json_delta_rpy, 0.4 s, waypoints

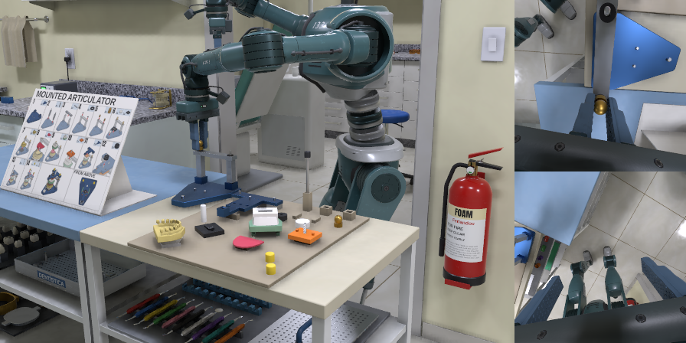R 398 -124 1191, 0 0 -100, 0 -100 0, 110. L 459 152 984, 0 0 -100, 76 65 0, 17. Base. Camera 416 1707 1332, -7 -96 -26, -100 8 -2

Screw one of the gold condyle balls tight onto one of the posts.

{"right": {"position": {"x": -0.3, "y": 0.0, "z": 0.4}}, "left": {"position": {"x": -0.5, "y": -0.4, "z": 1.0}, "rotation": {"roll": -0.3, "pitch": 0.2, "yaw": -0.1}, "grip": 0.29}}
